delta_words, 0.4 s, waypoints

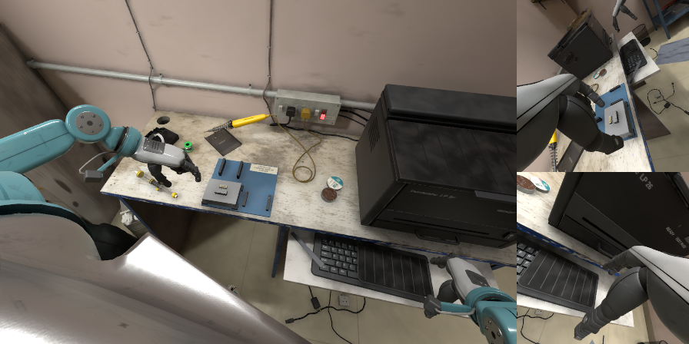R 381 558 105, 0 100 0, 52 0 85, 96, tips 15 -12 123, 21 106 124, 4 106 125. L -187 480 329, 13 99 0, -98 13 -12, 40, tips 15 -9 124, 16 -84 125, 7 -44 75. Base. Head 31 53. Camera 626, 0 80 60, 100 0 0

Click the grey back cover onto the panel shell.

done
